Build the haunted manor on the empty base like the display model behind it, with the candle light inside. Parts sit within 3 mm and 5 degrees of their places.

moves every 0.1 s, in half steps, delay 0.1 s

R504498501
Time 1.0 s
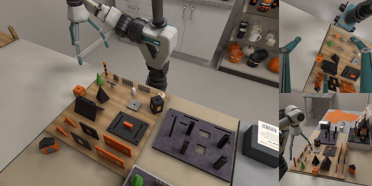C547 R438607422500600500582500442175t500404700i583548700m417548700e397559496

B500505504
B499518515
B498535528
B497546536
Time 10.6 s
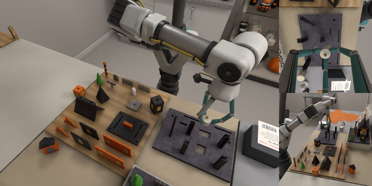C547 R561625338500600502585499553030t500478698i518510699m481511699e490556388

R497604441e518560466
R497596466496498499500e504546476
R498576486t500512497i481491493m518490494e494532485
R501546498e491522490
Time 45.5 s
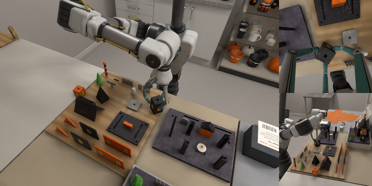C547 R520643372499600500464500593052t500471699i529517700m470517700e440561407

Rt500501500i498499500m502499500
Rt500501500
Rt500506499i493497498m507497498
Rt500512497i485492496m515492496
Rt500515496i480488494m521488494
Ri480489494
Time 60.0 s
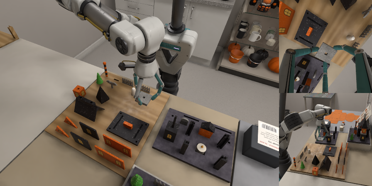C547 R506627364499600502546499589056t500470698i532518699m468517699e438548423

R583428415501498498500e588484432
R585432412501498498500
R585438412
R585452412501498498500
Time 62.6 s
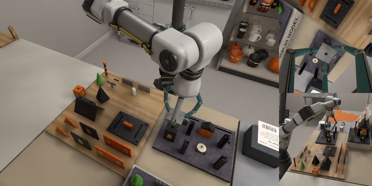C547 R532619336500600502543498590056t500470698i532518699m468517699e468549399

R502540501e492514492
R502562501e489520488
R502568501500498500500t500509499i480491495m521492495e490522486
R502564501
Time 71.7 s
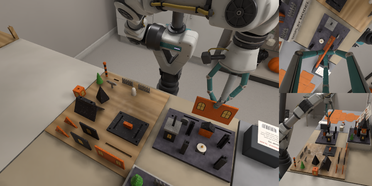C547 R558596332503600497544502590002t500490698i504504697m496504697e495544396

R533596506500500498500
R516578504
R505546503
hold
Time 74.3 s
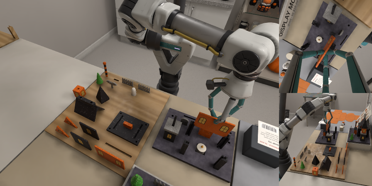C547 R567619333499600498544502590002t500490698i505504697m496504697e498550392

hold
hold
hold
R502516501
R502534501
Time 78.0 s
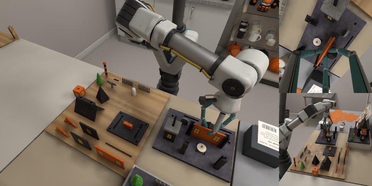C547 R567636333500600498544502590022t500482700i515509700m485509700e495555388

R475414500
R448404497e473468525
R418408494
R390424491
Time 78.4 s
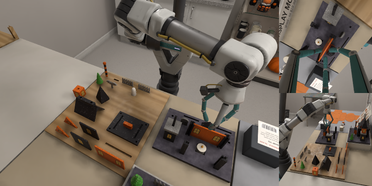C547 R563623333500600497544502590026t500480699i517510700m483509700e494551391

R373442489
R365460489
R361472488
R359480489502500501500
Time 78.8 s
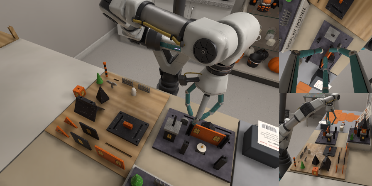C547 R544612330500600497544502590026t500480699i517510700m483509700e481547396

R358486487
R358494487e423512524
R360498486e426514525
R361500488500500500500e430516524
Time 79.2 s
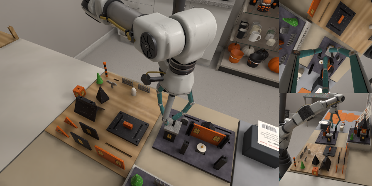C547 R523609328500600498544502590026t500480699i517510700m483509700e466548400

R361502488
R360504486
R360506486502500500500
R361508488
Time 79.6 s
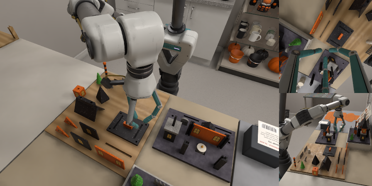C547 R496610325501600499544501590026t500480699i517510700m483509700e454551405

R363512488
R362520486
R369526488
R390536489
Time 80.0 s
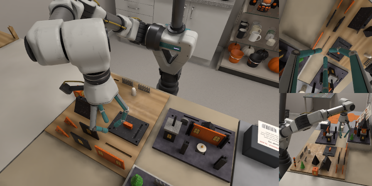C547 R475612323501600499544500590026t500480699i517510700m483509700e445556408

R417540492
R453532495
hold
hold
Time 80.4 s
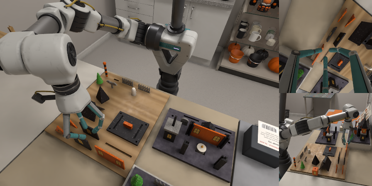C547 R456619321501600500544500590026t500480699i517510700m483509700e439561408

hold
hold
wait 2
Re505498495
R504498501
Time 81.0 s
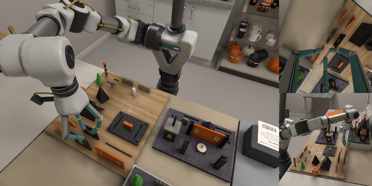C547 R455619321501600499544500590026t500480699i517510700m483509700e439561409

hold
hold
hold
hold
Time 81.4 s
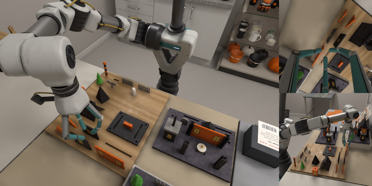C547 R455619321501600499544500590026t500480699i517510700m483509700e440560409

B500501500
B500510500
B501525500
B502539500
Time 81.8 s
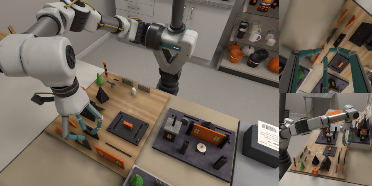C547 R456619321501600499544500590026t500480699i517510700m483509700e441560408

B502545500
R517496494 B501540500
B500524500
hold
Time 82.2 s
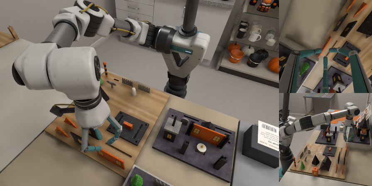C547 R473619311500600500544500590026t500480699i517510700m483509700e457560398

hold
hold
hold
hold
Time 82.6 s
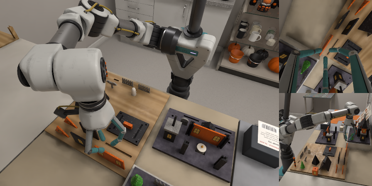C547 R473619311500600500544500590026t500480699i517510700m483509700e456560400

hold
hold
hold
hold
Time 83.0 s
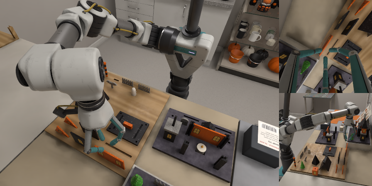C547 R473619311501600499544500590026t500480699i517510700m483509700e457560399

hold
R501504504500502500500 B500500500
R503514505
R503538505500504502500
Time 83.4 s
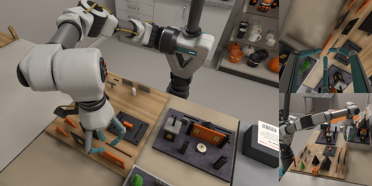C547 R473619311501600499544500590026t500480699i517510700m483509700e457560399

R501558506500504502500
R501564506
R501556504500504500500
R503534503
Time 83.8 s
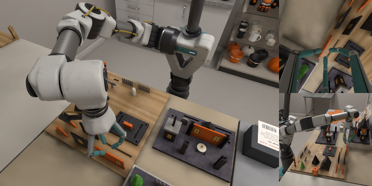C547 R473628312500600500546500589026t500480699i517510700m483509700e454563399

hold
R504502501500500500500
R504498501
hold
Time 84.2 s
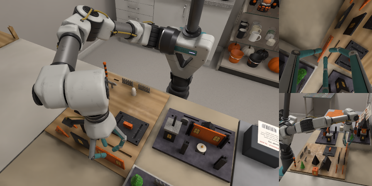C547 R473632312500600500547500588026t500480699i517510700m483509700e453565400

hold
R502516501
R504534499t500503500i497498500m503498500
R502546500t500505500i495497500m505497500
R502544500
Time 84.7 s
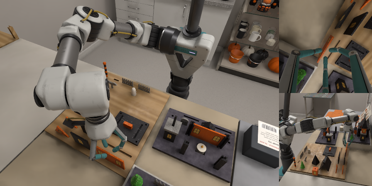C547 R473635312500600500547500588025t500481699i517510700m484509700e453566399

R502528501i497498499m503498499
Rt500507498i491495497m509495497
Rt500501500i499500500m501500500
Rt500501501i500500501m500500501
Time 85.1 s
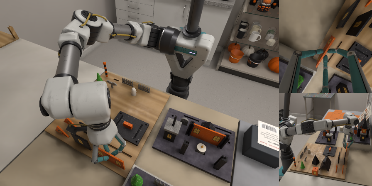C547 R473641312500600500547500588011t500487699i510506699m490505699e451568399

R502498501t500498501i498499501m497501501
hold
Ri496497500
Ri496497500
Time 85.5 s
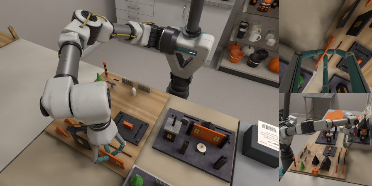C547 R473641312500600500547500588010t500486700i507505699m490506699e451568399

Ri496497500
Rt500505498i496497498m505497498
Rt500511496i490494494m512493495
Rt500516494i484490491m518490492
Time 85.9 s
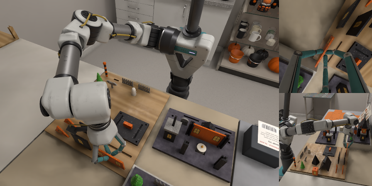C547 R473641312500600500547500588007t500486700i503503700m490505699e451568399

Rm516491493
hold
hold
R504484501
R504470501
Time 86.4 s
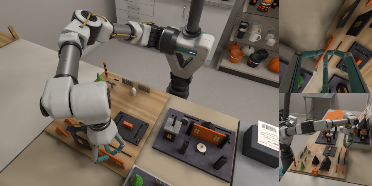C547 R473641312500600500547500588001t500489698i503503698m494503698e451568399

R504450501
R502438501
R502422501
R504408501e526470495
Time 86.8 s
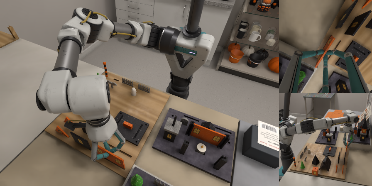C547 R473636312500600500547500588001t500489698i503503698m494503698e452566399

R509390502e535460493
R515376502
R521368503
R530368503
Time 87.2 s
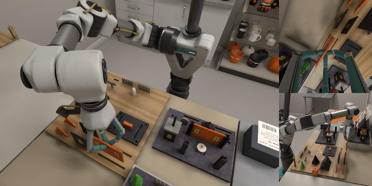C547 R473618312500600500547500588001t500489698i503503698m494503697e457559399

R544372501
R562380501
R585402503500500500500
R606430504500498498500
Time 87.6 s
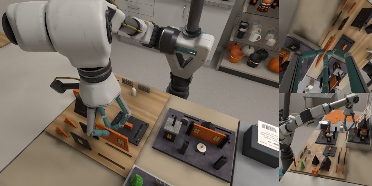C547 R478599312500600500547500588001t500489698i503503698m494503697e467552396

R621468504498498499500
R627500503498498499500
R630524502e529494491
R630536502e530498488
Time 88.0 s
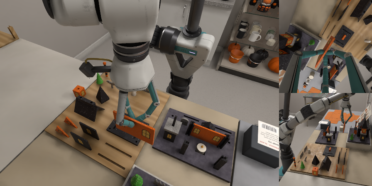C547 R498589312501600499546501589001t500489698i503503698m494503697e476548394

R631542504500498498500
R631544504497498497500
R629544504
R629544504
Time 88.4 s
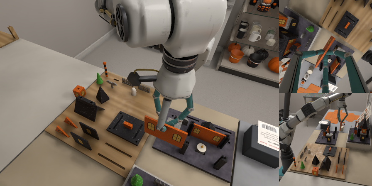C547 R516595312501600498546501589001t500489698i503503698m494503698e481547392

R629544504499500496500
R627546503499498496500
R622548502
R612552502498498499500
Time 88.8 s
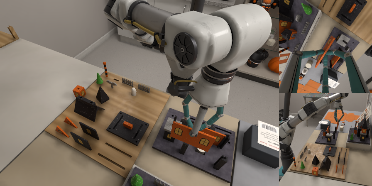C547 R537602313503600497545501589001t500489698i503503698m494503697e489548388

R583552503e534512479
R552548503
R523532502
R509516502500500498500
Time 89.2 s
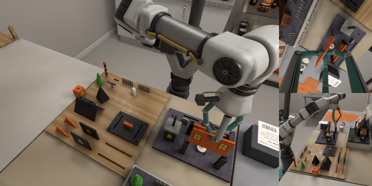C547 R555612313503600496544502590001t500489698i503503698m494503697e495550384

hold
hold
R502498501
hold
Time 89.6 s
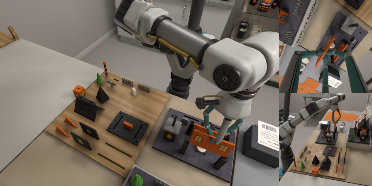C547 R556614313504600496544502590001t500489698i503503698m494503697e495550384

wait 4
R502500501
R503504503499498502500
R503508503
R503510503
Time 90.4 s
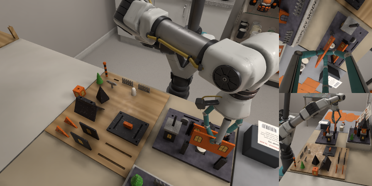C547 R556615313504600496544502590001t500489698i503503698m494503697e495551384

R500510502
R499508502i484490492
R499508502500500502500
R504506501501500506500
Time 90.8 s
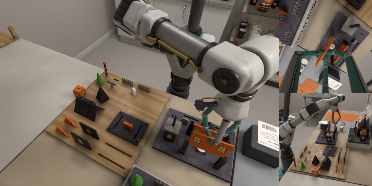C547 R556617313503600496543502590001t500489698i502503698m494503698e494551384

R508508500504500507500
R512510497504500507500
R510510498503500505500
R506506499501500504500
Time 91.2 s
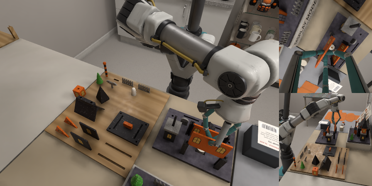C547 R556619313500600498543502590001t500489698i502503698m494503698e497551383

hold
hold
hold
hold
R502516501
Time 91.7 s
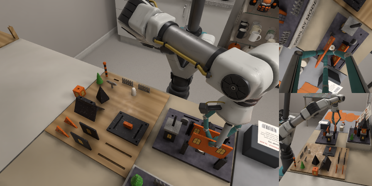C547 R556619313498600498543503590001t500489698i502503698m494503698e498552382

R502534501
R502552501
R502558500
R502560501
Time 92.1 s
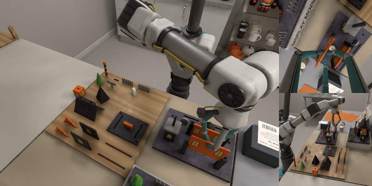C547 R556625313499600498543503590001t500489698i502503698m494503698e497553381

R502560501
R502556501
R502548501
R502532501
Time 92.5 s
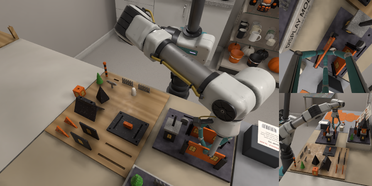C547 R556635313498600498543503590001t500489698i502503698m494503698e496557379

hold
hold
hold
Rt500509497i488492494m511494495
Rt500503499i496497498m504498499
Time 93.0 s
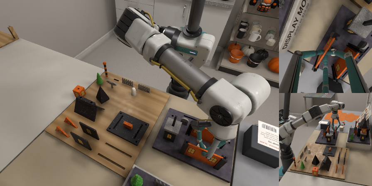C547 R556638313498600498543503590001t500489698i502503698m494503698e495558378

Rt500499500i501500500m499500500
Rt500499500i501501500m499501500
Rt500498500i501501500m498501500
Rt500498500i502501500m498501500
Rt500497500i503501500
Rt500499500
Rt500501500m498501500
Rt500501500i506503500m497501500
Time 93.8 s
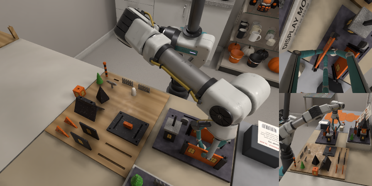C547 R556638313498600498543503590010t500485698i507506699m491506698e495558378

Rt500500501i506502501m496502501
Rt500498501i506502501
hold
hold
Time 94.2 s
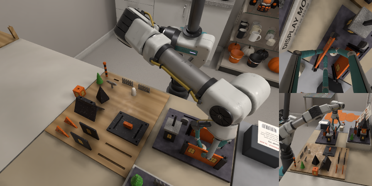C547 R556638313499600498543503590017t500485699i512508699m487507699e495558378

R502488501
R502476501t500497500i503501500m497502500
R502462501
R499454502
R477446506t500499500i501501500
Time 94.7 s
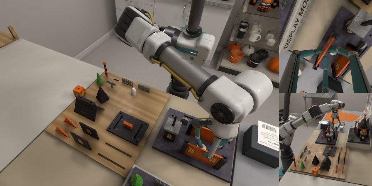C547 R556635313498600498543503590023t500482699i516509700m485509699e495557379

R452444512e468476527
R417452521
R394462529
R378474533502502500500
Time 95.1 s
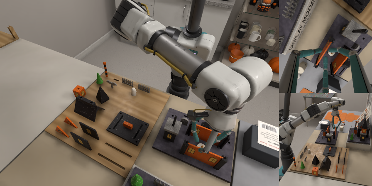C547 R550627314498600498543503590025t500481699i517510700m484509699e491553383

R373482535
R370488533
R370490533e411504556
R372494533502502500500e416506559
